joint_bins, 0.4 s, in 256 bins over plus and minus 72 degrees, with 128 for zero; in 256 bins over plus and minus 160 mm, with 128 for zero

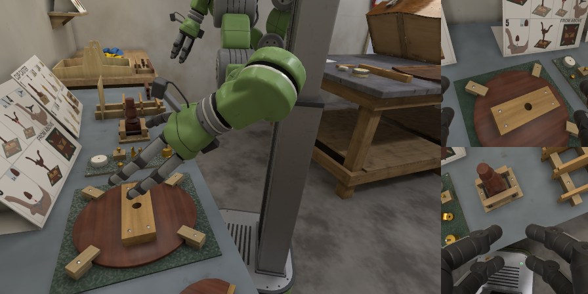R joints 4 -52 49 132 141 134 -142, 342 -171 309, 41 16 -90, 10 -99 -13, 23, tips 18 -19 147, 18 19 146, -18 19 146, -18 -19 146. L joints 103 -26 52 79 126 -158 83, 210 491 252, 80 -13 -58, 0 -98 21, 126, tips 18 74 147, 18 -74 147, -18 -74 147, -18 74 147. Torso joints 797. Base. Camera 26 860 484, 11 -87 -48, -99 -15 4

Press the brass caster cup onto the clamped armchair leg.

129 129 129 126 128 129 127 46 128 128 128 128 128 128 128 128 128 128 128 128 127 128 127 130 126 130 127 255 128 128 128 128 128 128 128 128 128 128 128 128 128 127 128 128
